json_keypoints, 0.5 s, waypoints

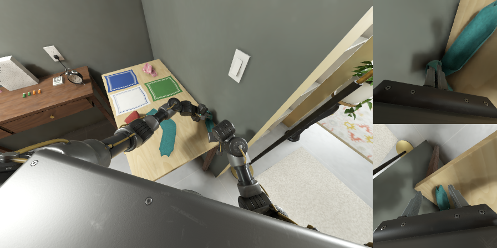R 490 -63 851, 32 -2 -95, -33 93 -13, 65. L 669 8 827, 41 -67 -61, -47 42 -78, 4. Base. Head 15 55. Camera 120 19 1488, 55 15 -82, 26 -97 0
{"right": {"points": [451.3, -60.3, 964.7, 503.8, -102.2, 856.7, 475.9, -23.0, 845.6]}, "left": {"points": [619.6, 88.7, 900.3, 663.7, 13.1, 817.4, 674.9, 3.1, 835.8]}, "base": [0.0, 0.0, 0.000], "head": [0.263, 0.961]}

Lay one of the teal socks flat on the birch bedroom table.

{"right": {"points": [524.1, -47.1, 942.1, 564.4, -80.4, 826.1, 533.5, -1.5, 823.6]}, "left": {"points": [619.8, 88.9, 900.0, 664.6, 12.3, 818.6, 674.1, 4.0, 834.2]}, "head": [0.265, 0.962]}
